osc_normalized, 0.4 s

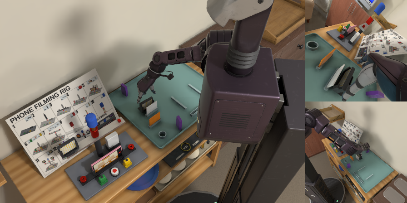R 339 -404 103, 0 0 -100, 71 71 1, 59, tips 12 -10 103, 13 88 104, 6 37 62, -8 34 55, -18 33 50. Base. Camera 175 540 1184, 9 -65 -76, -99 -13 -1

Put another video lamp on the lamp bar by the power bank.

[0.007, -0.005, -0.130, -0.014, 0.011, 0.000, -0.47, 0.000, 0.000, 0.000, 0.000, 0.000, 0.000, 0.000, 0.000, 0.000, 0.000, 0.000, 0.000, 0.000, 0.000, 0.000, 0.000, 0.000, 0.000]
